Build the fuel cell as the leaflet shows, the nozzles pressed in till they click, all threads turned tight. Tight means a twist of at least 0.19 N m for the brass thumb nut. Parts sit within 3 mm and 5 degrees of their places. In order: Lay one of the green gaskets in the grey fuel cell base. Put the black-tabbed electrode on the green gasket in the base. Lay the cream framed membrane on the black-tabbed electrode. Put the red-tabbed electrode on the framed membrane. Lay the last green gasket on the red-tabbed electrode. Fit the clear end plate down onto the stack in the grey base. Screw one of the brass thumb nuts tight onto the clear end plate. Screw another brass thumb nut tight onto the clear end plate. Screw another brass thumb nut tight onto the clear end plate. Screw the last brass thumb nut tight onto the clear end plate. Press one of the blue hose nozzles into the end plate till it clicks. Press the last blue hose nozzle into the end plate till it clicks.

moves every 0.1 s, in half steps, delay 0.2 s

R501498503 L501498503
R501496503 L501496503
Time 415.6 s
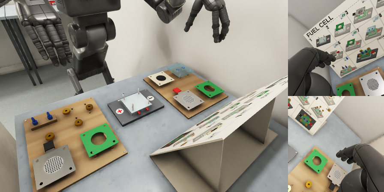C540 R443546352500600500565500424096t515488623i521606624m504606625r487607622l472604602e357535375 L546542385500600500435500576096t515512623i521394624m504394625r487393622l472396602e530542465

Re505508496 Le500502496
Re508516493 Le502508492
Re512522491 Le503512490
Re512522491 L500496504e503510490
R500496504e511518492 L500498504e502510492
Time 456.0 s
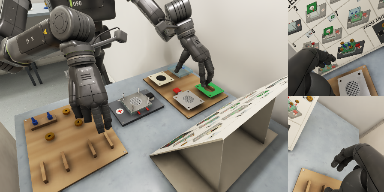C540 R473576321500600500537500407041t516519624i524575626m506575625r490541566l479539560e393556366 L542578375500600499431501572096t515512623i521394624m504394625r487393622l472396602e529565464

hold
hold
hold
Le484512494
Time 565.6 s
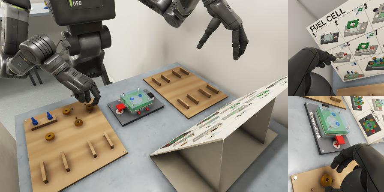C540 R448600363500600500598500480035t515522624i524572625m506572625r490540566l479539560e365587399 L558552373500600500420500560096t515512623i521394624m504394625r487393622l472395602e537544456

R499530502
R499516502
R499506502
hold
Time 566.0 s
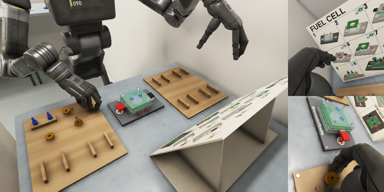C540 R449606363500600500598500480035t515522624i524572625m506572625r490540566l479539560e364588402 L558552373500600500420500560096t515512623i521394624m504394625r487393622l472395602e537544456

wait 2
Rt500505500i500495500m500495500
hold
Ri500495500m500495500
Rt500503500i500495500m500495500
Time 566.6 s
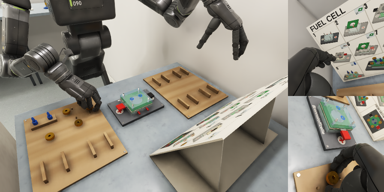C540 R449607363500600500598500480030t515524624i524569625m506569625r490540566l479539560e363588402 L558552373500600500420500560096t515512623i521394624m504394625r487393622l472395602e537544456

Rt500503500i500495500m500495500
Ri500495500m500495500
Rt500499500i500497500m500495500
Ri500501500m500498500
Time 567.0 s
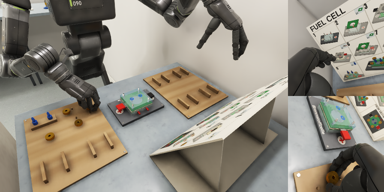C540 R449607363500600500598500480021t515528624i524564626m506563625r490540566l479539560e363588402 L558552373500600500420500560096t515512623i521394624m504394625r487393622l472395602e537544456

Rt500507499i500497499m500498499r500500499l500500499
Rt501515497i499494498m500497498r500500497l500500497
Rt501511498i499495499
Rt501510497i499494498m500496498r500500497l501500497
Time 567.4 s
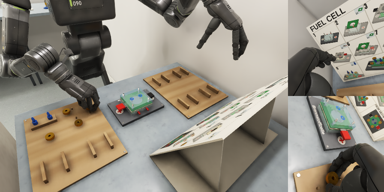C540 R449607363500600500598500480019t515528624i524562625m506561625r490540566l479539559e363588402 L558552373500600500420500560096t515512623i521394624m504394625r487393622l472395602e537544456

R499496502t501510497m500495498r500500497
R499494502t501511497r500500497l501501498
R499480502i499494498m500495498r500500497l500500498
R499462502t501512497r500500497l500500498
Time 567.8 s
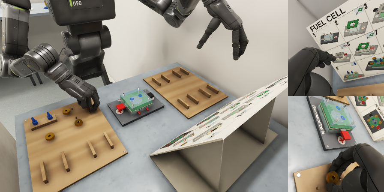C540 R449606363500600500598500480018t515529624i524562625m506561625r490540562l479540556e363588402 L558552373500600500420500560096t515512623i521394624m504394625r487393622l472395602e537544456

R502438501500496500500m500494498l500500498
R504414501500492500500i499493498r500501498l500501498e529484457
R525414502500488500500t501513496
R556432506500480500500r500501499l500501499
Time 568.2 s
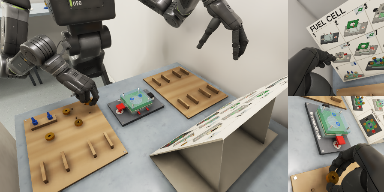C540 R449598363500600500598500482018t515529624i524562625m506561625r490540558l479540553e365587399 L558551373500600500420500560096t515512623i521394624m504394625r487393622l472395602e537544456

R584460508500476500500t502514496i498493498m499494497r500501499l500501499
R600480509500474500500m499493497
R604494510500474500500t502515496i498492498r499501499
R606498511500474500500i499491497r499501499
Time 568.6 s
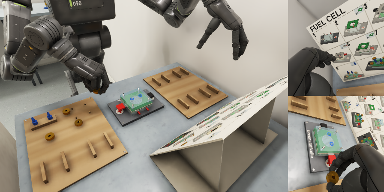C540 R461586364500600500600500495017t515529624i524562625m506561625r490541557l478541551e377582389 L558552373500600500420500560096t515512623i521394624m504394625r487393622l472395602e537544456

R606498511500474500500r499502499
R604496510498474499500e578456473
R604496510499476497500e564440459
R601496508499476497500e559430455
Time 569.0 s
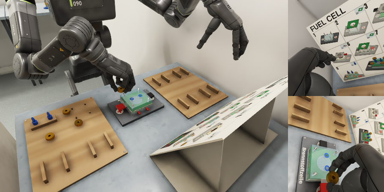C540 R483586366499600500599501514017t515529624i524561625m506561625r490543556l478542551e395577384 L558552373500600500420500560096t515512623i521394624m504394625r487393622l472395602e537544456

R583500505499480497500e558442474
R562504505499486497500
R535506505499492497500
R515502503
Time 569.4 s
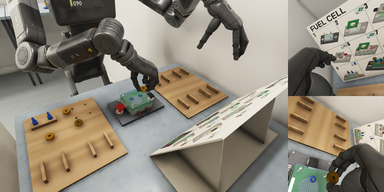C540 R502586367499600500596501529017t515529624i524561625m506561625r489543556l478542551e409565377 L559552373500600500420500560096t515512623i521394624m504394625r487393622l472395602e537544456

hold
R496496499500500500500
hold
R497498501
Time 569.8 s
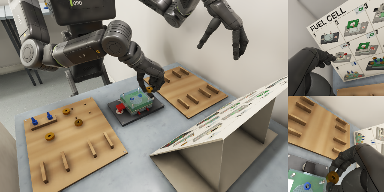C540 R505587368500600500595500531017t515529624i524561625m506561625r489543556l478542551e413563378 L558552373500600500420500560096t515512623i521394624m504394625r487393622l472395602e537544456

hold
hold
R497512501
R497526501
R497532501
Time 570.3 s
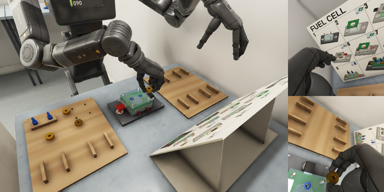C540 R505587367500600500595500532017t515529624i524561625m506561625r489543556l478542551e413563378 L559552373500600500420500560096t515512623i521394624m504394625r487393622l472395602e537544456

R497526501
R497522501
R496516502
R497506501
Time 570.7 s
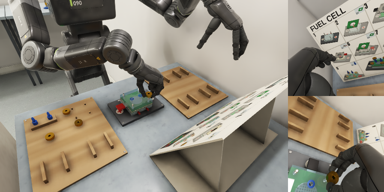C540 R505593367500600500595500532017t515529624i524561625m506561625r489543556l478542551e412565379 L558552373500600500420500560096t515512623i521394624m504394625r487393622l472395602e537544456

R497500501
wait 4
R494498501
hold
hold
R496498499501504498500
R496498499501514498500
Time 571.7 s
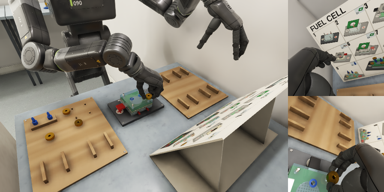C540 R505595367500600500595500532017t515530624i524562625m506561625r489543556l478542551e412566380 L559552373500600500420500560096t515512623i521394624m504394625r487393622l472395602e537544456

R496498499500552500500
R496498499499590502500
R496498499500614500500
R496498499500618500500
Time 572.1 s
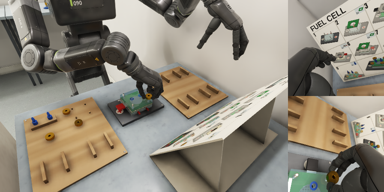C540 R505595367500600500600500509017t515530624i525562625m506561625r489543556l478542551e410568381 L559552373500600500420500560096t515512623i521394624m504394625r487393622l472395602e537544456

R497498501500620500500
R497498501502620501500i497490497e556512550
R497500501500620500500e561480520
R497498501499612502500e560454493
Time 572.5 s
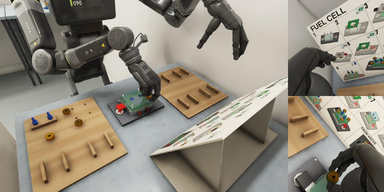C540 R505595367500600501575500434017t515530624i525562625m506561625r489543556l478542551e412575390 L559552373500600500420500560096t515512623i521394624m504394625r487393622l472395602e537544456

R496498499499574502500
R497498498500532500500e521480495
R496498499500506500500
hold
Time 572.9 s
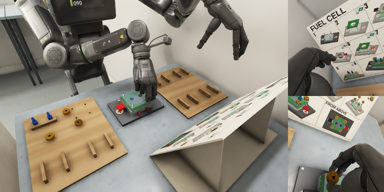C540 R505595367500600500521500402017t515530624i523562625m506561625r489543556l478542551e423570392 L559552373499600500420500560096t515512623i521394624m504394625r487393622l472395602e537544456

hold
R497496501500490500500t501508498i499495499m500497499e491494484
R496494502500476500500t499500500i500499500m500501500e478488468
R496494502500442500500t500499500i500501500
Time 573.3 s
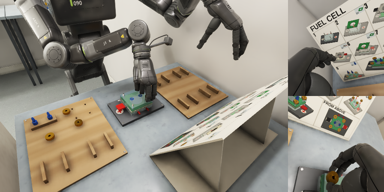C540 R505595367500600500521500402017t516529624i523562625m506560625r489543556l478542551e423569391 L559552373500600500420500560096t515512623i521394624m504394625r487393622l472395602e537544456

R497496501500410500500t499498500i500501500m500502500
R496496502501390498500t499498500i500501500m500502500e425490443
R498496503501386498500t499498500i500502500m500503500
R498496503501386498500i500502499
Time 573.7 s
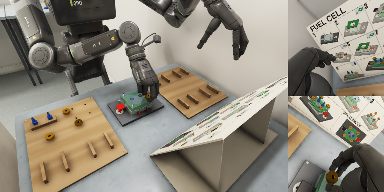C540 R504595367499600500569500427022t515527624i524566626m505563625r489543556l478542551e411567381 L558552373500600500420500560096t515512623i521394624m504394625r487393622l472395602e537544456

R499496502501386498500i499501499
R499496502502388497500i499500499m500501500
R501496503502392497500
R499494502499392497500
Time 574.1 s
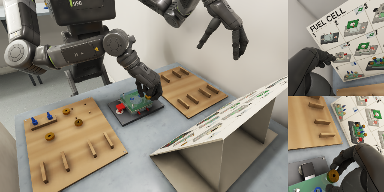C540 R504595367499600500599501487026t515526624i523568625m505566625r489543556l478542551e405563374 L558552373500600500420500560096t515512623i521394624m504394625r487393622l472395602e537544456

R501494503499392497500m500499499
R499496502501394498500
R501496503501396498500
R498496503501420498500m500499500
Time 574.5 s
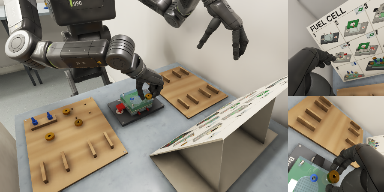C540 R504595367499600500582501557026t515525624i523567625m505566625r489543556l478542551e411555371 L558552373500600500420500560096t515512623i521394624m504394625r487393622l472395602e537544456

R498496503501460498500m500501500r500499501l500500501
Rm501502501r500498504l501498503
Ri501501501r500499503l501498505
R496498499498500499500r500499506l500499504
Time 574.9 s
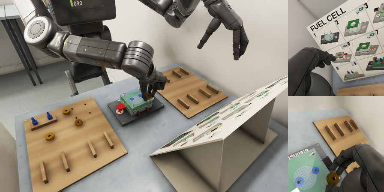C540 R505595368500600501549499587026t515525624i523567625m505566625r490542557l478542552e426546375 L559552373500600500420500560096t515512623i521394624m504394625r487393622l472395602e537544456

Rm500501500
Rr500500503l500500502
Rr500500502
Rt500501500i500497500m500499500r500499503l501499503
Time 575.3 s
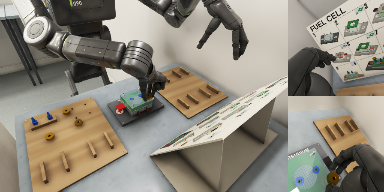C540 R505595368500600500549500587028t515525624i524568626m506568625r490541563l478540556e426546375 L558552373500600500420500560096t515512623i521394624m504394625r487393622l472395602e537544456

R496498499500502500500t500505500i500493500m500495500
R496498499500504500500i500493499
R497498501500508500500t500505500i500493499m500495500
R497498501500514500500t500501499i500498499m500499499
R497498501500540500500t501508498i499496499m500496498r500500499l500500499
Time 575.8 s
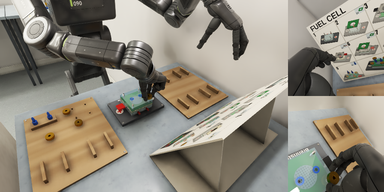C540 R505595367500600500550500587021t515528625i524563626m506565626r490540566l479539559e425546375 L558552373500600500420500560096t515512623i521394624m504394625r487393622l472395602e537544456

R497498501500576500500t502515496i498493498m500494497r500500497l501500497
R496498499500602500500t502512497i498494498m500495498
R496498499501608498500t501511497i499493498r500500497l501501497
R497498501501608498500t501513496i499491497m500493497r500500497l501501497e443544502
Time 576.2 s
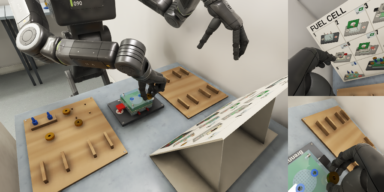C540 R505595367500600500572501570018t515530624i524562626m506563625r490540565l479539558e417552372 L559552373499600500420500560096t515512623i521394624m504394625r487393622l472395602e537544456

R497498501500608500500t502514496i498490497m500492497
R497496501502610501500t502515496r500500497l500500498
R497498501500612500500l500500498
R497498501500616500500r500501497l500500498
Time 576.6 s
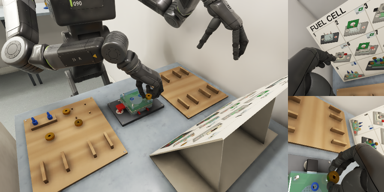C540 R505595368500600500600500503017t515531624i525562626m506564625r490540561l479540555e404561372 L558552373500600500420500560096t515512623i521394624m504394625r487393622l472395602e537544456

R497498498500620500500
R497498498500620500500
R497498498499620502500t501514495r500501499l500501499e586500555
R497498501501618503500e590466534
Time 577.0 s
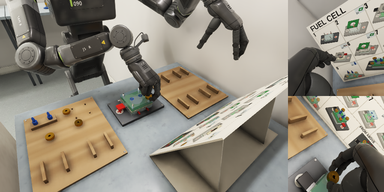C540 R505595368500600501573500431017t516531624i524563626m506564625r490540558l479540552e410567379 L559552373500600500420500560096t515512623i521394624m504394625r487393622l472395602e537544456

R496500499501618503500e590436517
R494500501499618502500r500501499l500501499e591418515
R494500501499618502500e594406522
R494498501500608500500e584404525
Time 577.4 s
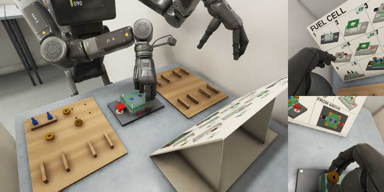C540 R505595368500600501500501400017t516530624i524562626m506563625r490541557l478541551e427562387 L559552373500600500420500560096t515512623i521394624m504394625r487393622l472395602e537544456

R494496501500568500500
R493496503502528501500
R493498503
hold
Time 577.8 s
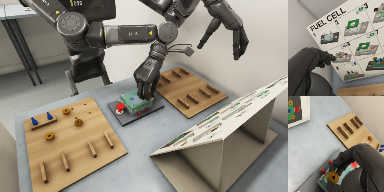C540 R505595367500600499436499424017t516530624i524562626m506562625r490542556l478542551e442546391 L559552373500600500420500560096t515512623i521394624m504394625r487393622l472395602e537544456

R494498501501498498500m499495498r499501499
R496498502501492498500t500508498i499496499m500498499r500501500e495494489
R496498502501482498500t499500500i500501500m501500500r500499500e488490478
R497496501501454498500t500499500m501501500r500499500e469482450
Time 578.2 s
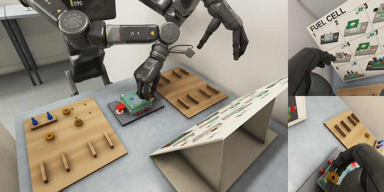C540 R505595367500600499434499425017t517530624i524562626m506562624r490542556l478542551e443545392 L559552373500600500420500560096t515512623i521394624m504394625r487393622l472395602e537544456

R497498501501418498500t499499500i500502500m500502500e442480425
R496500502501390498500t499498500i500502500m500502500
R496500502502380501500t499497500i500503500m500503500e412484419
R496498502500382500500
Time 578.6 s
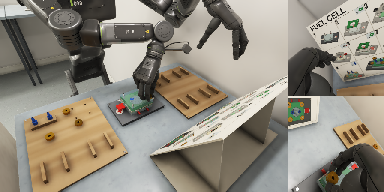C540 R505595367501600499458499409021t517528624i524563626m507564625r490542556l478542551e436542383 L558552373500600500420500560096t515512623i521394624m504394625r487393622l472395602e537544456

R498496503500382500500t500499500i500503500r500500502l500499501
R498496503501382498500t499500500r500500504l500499503e412478445
R499496502501382498500m500501500r500501505
R499496502501388498500r500499506l501499506
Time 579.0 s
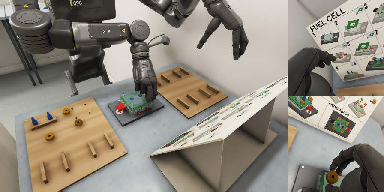C540 R504595367499600500538500407027t516525624i524567626m507567625r490542556l478541551e419539368 L558552373500600500420500560096t515512623i521394624m504394625r487393622l472395602e537544456

R499496502501398498500r500500504l501500504e451476476
R499496502501406498500l500500503
R500494500502416497500r500500502l500500502
R500496500502422497500m499500500r500499501
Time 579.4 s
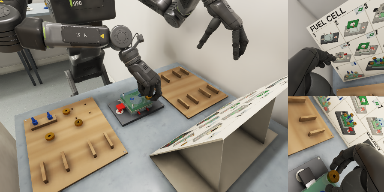C540 R504595368498600500591501460028t515525624i524568626m507568625r490541563l479540557e406534361 L558552373500600500420500560096t515512623i521394624m504394625r487393622l472395602e537544456

R500496500499426497500r500499501
R500496500499424497500r500499501l501499501
R499496502499420497500
R499498502501418498500e549536528
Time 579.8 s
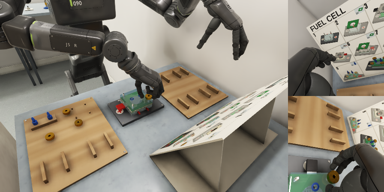C540 R504595367499600500599501514028t515525624i524568626m506568625r490541565l478540558e404533360 L558552373500600500420500560096t515512623i521394624m504394625r487393622l472395602e537544456

R498498503500410500500
R498500503498404499500
R499498504499420497500
hold
